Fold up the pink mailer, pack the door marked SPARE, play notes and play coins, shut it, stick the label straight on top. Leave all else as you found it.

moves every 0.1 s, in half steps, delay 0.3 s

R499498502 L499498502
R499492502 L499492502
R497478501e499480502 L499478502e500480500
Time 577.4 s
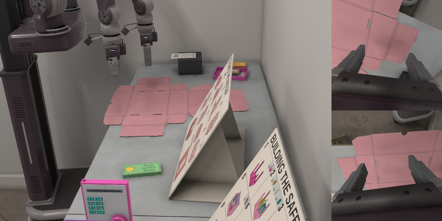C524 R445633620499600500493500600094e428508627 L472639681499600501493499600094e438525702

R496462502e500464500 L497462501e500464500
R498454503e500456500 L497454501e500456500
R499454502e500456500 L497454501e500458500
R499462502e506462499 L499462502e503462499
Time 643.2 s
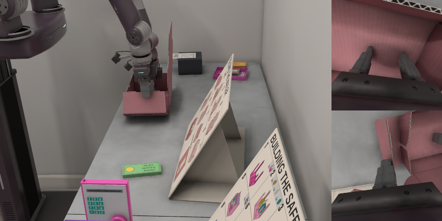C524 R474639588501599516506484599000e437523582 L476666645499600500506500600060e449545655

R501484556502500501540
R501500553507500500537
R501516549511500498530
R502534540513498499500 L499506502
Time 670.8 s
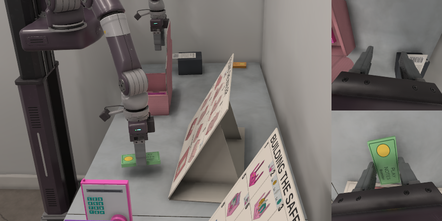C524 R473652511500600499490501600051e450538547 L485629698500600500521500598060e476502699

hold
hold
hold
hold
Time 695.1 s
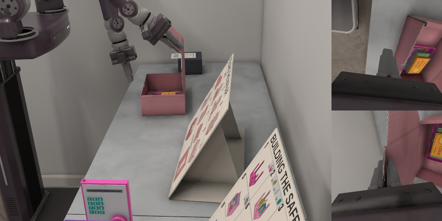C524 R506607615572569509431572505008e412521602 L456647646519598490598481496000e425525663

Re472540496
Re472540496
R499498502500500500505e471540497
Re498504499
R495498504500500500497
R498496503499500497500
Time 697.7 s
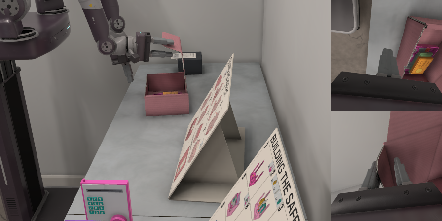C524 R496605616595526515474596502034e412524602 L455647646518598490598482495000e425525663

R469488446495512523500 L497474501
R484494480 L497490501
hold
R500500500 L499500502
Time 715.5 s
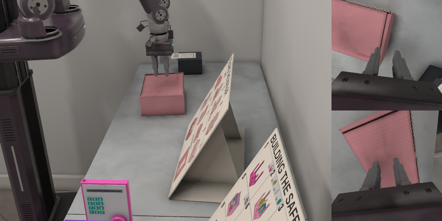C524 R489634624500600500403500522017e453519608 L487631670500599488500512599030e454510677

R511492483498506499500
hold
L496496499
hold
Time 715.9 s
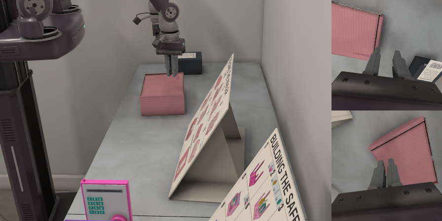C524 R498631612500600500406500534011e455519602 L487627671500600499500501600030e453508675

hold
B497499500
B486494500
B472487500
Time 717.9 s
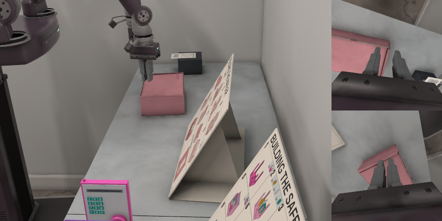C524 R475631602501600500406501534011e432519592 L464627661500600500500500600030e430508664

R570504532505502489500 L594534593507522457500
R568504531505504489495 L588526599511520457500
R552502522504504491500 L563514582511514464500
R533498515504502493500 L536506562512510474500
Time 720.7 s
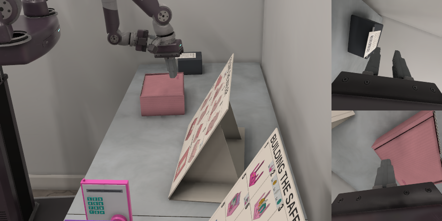C524 R498632612513599506408510538000e439530595 L488633726599515499515401506030e421558719

L515554491
L509530494
L501510498
hold
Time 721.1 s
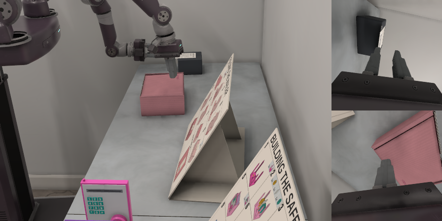C524 R498632612513599506408510538000e440529595 L489646724599508494508400500030e411578710

hold
hold
hold
R498498496
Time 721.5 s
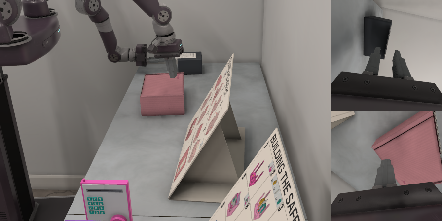C524 R498632612513599506408510538000e440529595 L489647725599509495509400500030e411579709

L499496497
R498498496
hold
hold
L501498498
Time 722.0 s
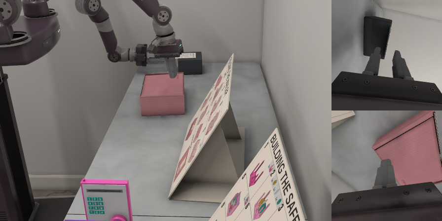C524 R498632612513599506408510538000e440529595 L489647724599509495509400500030e411579709

L517498497
L532500495
L535500494
L531498496503500499500
L527496496
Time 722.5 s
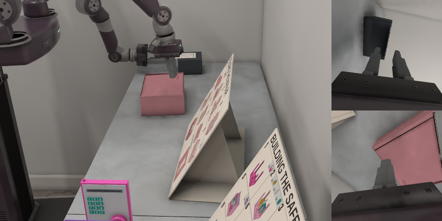C524 R498632612513599506408510538000e440529595 L492647724599509495509400500030e413580708

L522496495500500500470
L512498496
hold
L498498499
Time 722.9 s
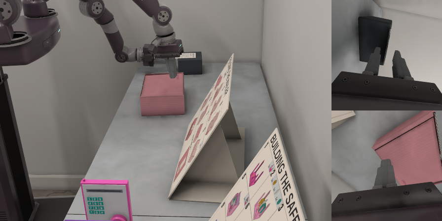C524 R498632612513599506408510538000e440529595 L499648724599508495508400499030e415582706

hold
hold
L498498499
L491492499
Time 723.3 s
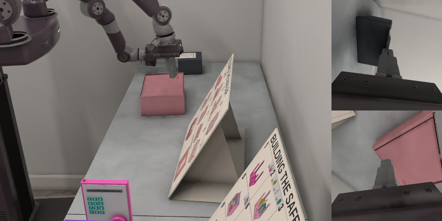C524 R498632612513599506408510538000e440529595 L500647724600508494508400499000e416582706

L481482500
L474462500
L478442500
L486432500
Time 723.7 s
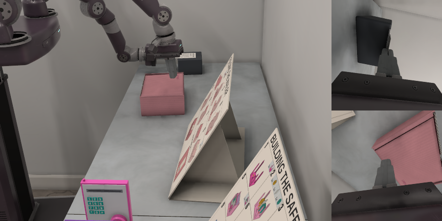C524 R499632612513599506408510538000e440529595 L500647724599509495509400499000e415580707

L489432498
L494454498
hold
hold
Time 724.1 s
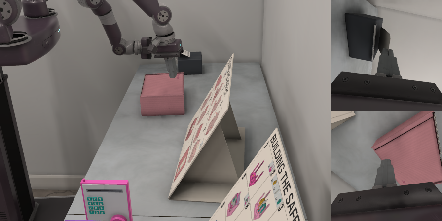C524 R498632612513599506408510538000e440529595 L496635724599509495509400499000e413567707

hold
L490496453
R497498498 L481496406
L475496385e512480441
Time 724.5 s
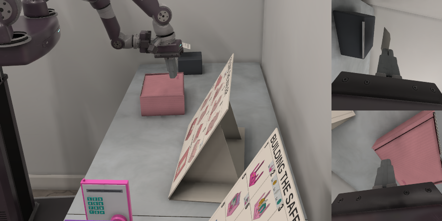C524 R498632612513599506408510538000e440529595 L495632724599509495509400499000e413565707

Re504500501 L475496385e528478447
L477498386
L477500389
L477496389
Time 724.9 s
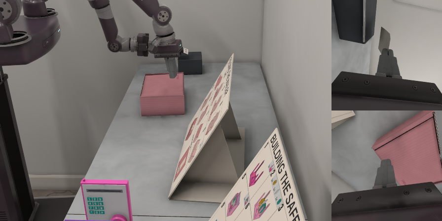C524 R498631611513599506408510538000e440529595 L492631706599509495509400499000e416560696

L475498385498500499500
L475498385
L477498386
L477498389501500498500
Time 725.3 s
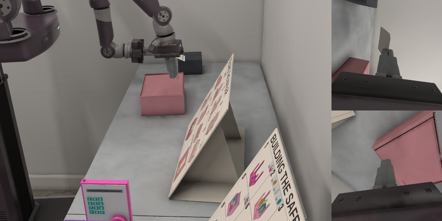C524 R498632612513599506408510538000e440529595 L487631682599509495509400499000e419558680

L476498391
L475496388
Re500504500 L475498388e505500391
L478510399
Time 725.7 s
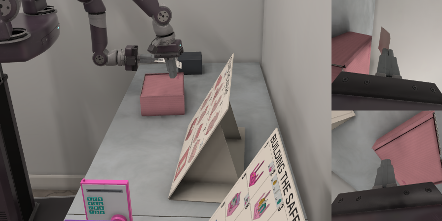C524 R498632611513599506408510538000e440529595 L483631658600509496509400499000e417558659

L483522417
L489538452497500501500
L494550484
L497544498
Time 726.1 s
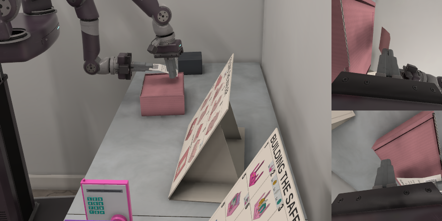C524 R498632611513599506408510538000e440529595 L478633634600508496508400499000e415560639

L498530503
L498514503
hold
hold
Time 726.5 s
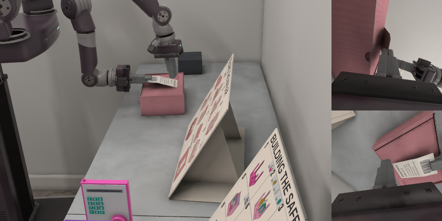C524 R498632611513599506408510538000e440529595 L477642631600508496508400500000e414570637

hold
hold
hold
R498498503
L499498502
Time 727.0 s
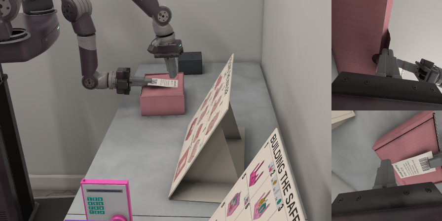C524 R498632611513599506408510538000e440529595 L477643632600509496509400500000e414570638

hold
hold
hold
R501512527
R503526554
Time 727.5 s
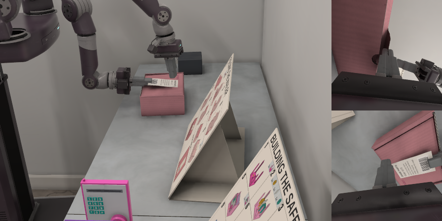C524 R498632612513599506408510538000e440529595 L477643632600509496509400500000e414570638

R505532565
R505532565
R504532563
R504532560
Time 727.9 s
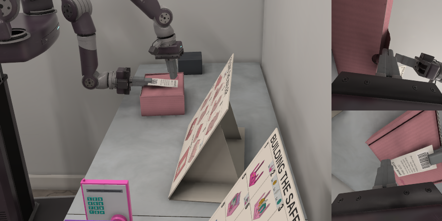C524 R499638622512599505408509538000e441535600 L478643632600509496509400500000e414570638

R502530537
R500526514
R499518502
R498512499 L498498499501500498514
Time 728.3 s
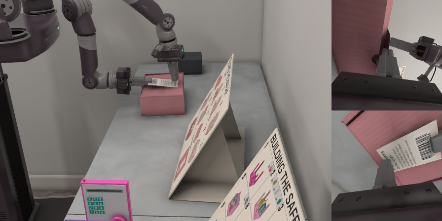C524 R500644632512599505408510538000e441546607 L477643632600509496509400500000e414570638

L498494499
L493496500501500503500
L477496502
L459496504
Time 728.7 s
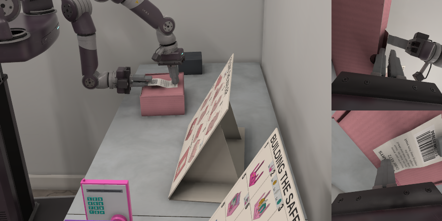C524 R500646632513599506408510538000e441548607 L477642632600508496508400499013e414569638

L450492510
L455486521501500498510
R498496499 L470478545
R491490499 L487472568498500499516
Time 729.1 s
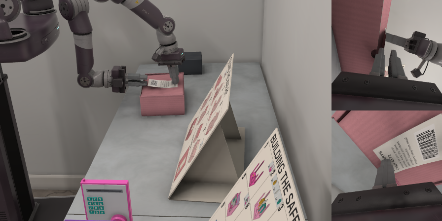C524 R500646632513599506408510538000e441548607 L470641633600509496509400499014e411567636

R458490501 L496468579
R426494504 L495468580501498498508
R440500504500498500500 L493466579
R476508501 L495468573
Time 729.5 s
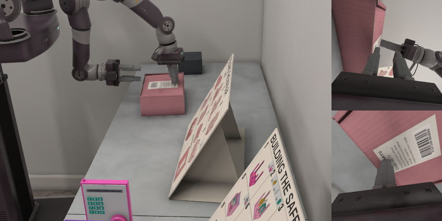C524 R497645632513599506408510538000e440544607 L467636645599509496509400500032e413562644

R498512499 L500480548e535490549
R501508498
R499496497
R492488497
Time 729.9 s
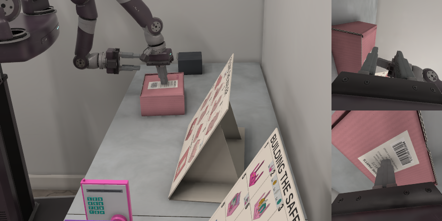C524 R489646633513599506408510537000e438540608 L466630660600509496509400499040e420558658

R461488501
R430496504
R446504503
R478508500 L497498501
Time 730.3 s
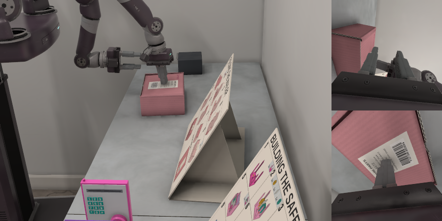C524 R486645633513599506408510537000e436537609 L466630660600509497509400499040e421558658

R496512499
R500510500
R498506499
hold
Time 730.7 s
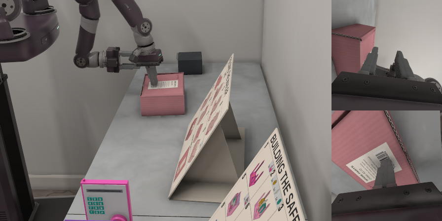C524 R479647633513599506408510537000e434535610 L466630660600509497509400499040e421558658

hold
R498492499
R499478494500500500510
R503460471
R501450443500500500517
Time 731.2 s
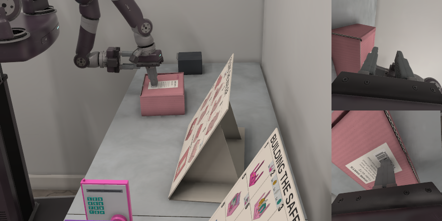C524 R479647633513599505408510537000e434535610 L466630660600509497509400499040e421558658

R502446432
R503446430500500500510
R503448430
R505448431500500500510
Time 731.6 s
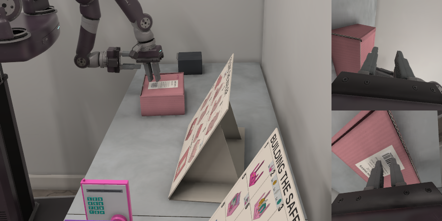C524 R480638625513599506408510537020e433525603 L466630660600509497509400499040e421558658

R505446431
R502450435
R501468458
R499488483
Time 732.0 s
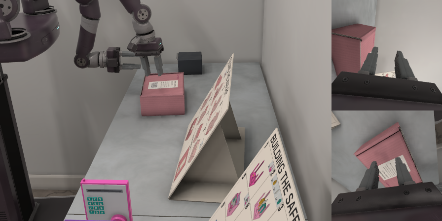C524 R481627611513599507408510537040e431515593 L466630660600509497509400499040e421558658

hold
hold
hold
hold
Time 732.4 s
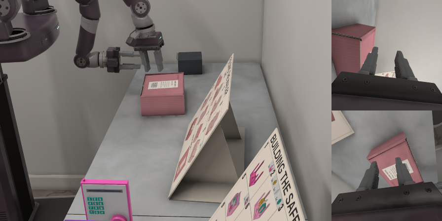C524 R482622604513599507408509537040e430512590 L466630660600509497509400499040e421558658

hold
hold
hold
hold
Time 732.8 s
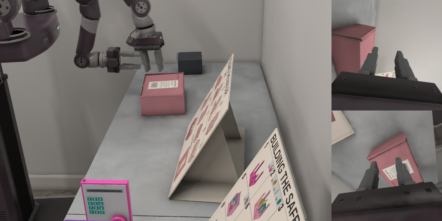C524 R482622604513599506408510538040e430512590 L466630660600509497509400499040e421558658

hold
hold
hold
hold
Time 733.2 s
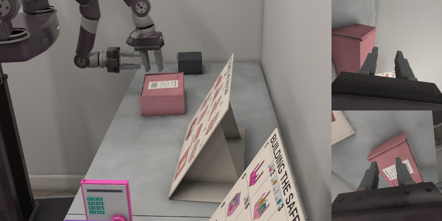C524 R482622604513599506408510538040e430512590 L466630660600509497509400499040e421558658

hold
hold
hold
hold
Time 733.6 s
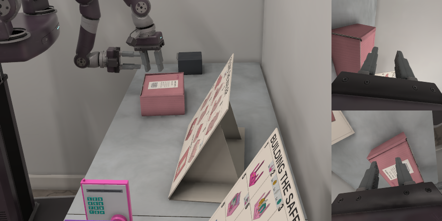C524 R482622604513599506408510537040e430512590 L466630660600509497509400499040e421558658

done
